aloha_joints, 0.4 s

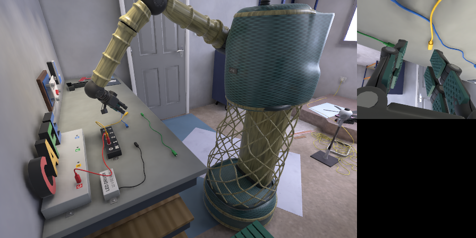R joints 117 -7 -6 80 -22 -71 -17, 761 -306 97, -48 -51 -72, 58 -79 17, 40. Torso joints 676. Base. Camera 865 716 516, -38 -80 -46, -90 44 -2
[2.039, -0.128, -0.106, 1.401, -0.386, -1.240, -0.304, 0.36, 0.676, 0.000, 0.000, 0.000]

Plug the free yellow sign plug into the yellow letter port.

[1.888, -0.147, -0.198, 1.306, -0.565, -1.461, -0.522, 0.36, 0.676, 0.000, 0.000, 0.000]
